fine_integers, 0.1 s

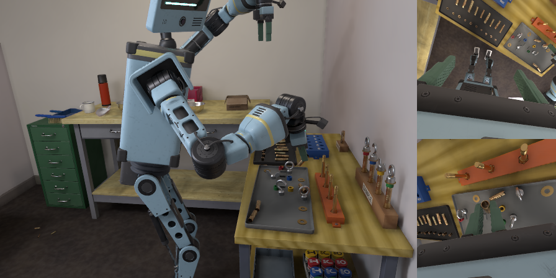R 483 -370 147, 34 22 -91, -28 -90 -32, 14. L 453 26 536, 1 0 -100, 0 -100 0, 110. Base. Camera 71 -1334 558, 8 95 -31, 99 -10 -6
48257,-37044,14731,-27815,4827,-4395,1427,45333,2620,53647,-31391,-7,-137,11000,0,0,0

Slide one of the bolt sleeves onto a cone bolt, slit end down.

51274,-37547,16293,-28353,1546,-7315,835,45330,2629,53626,-31395,-7,-136,11000,-5,11,-1
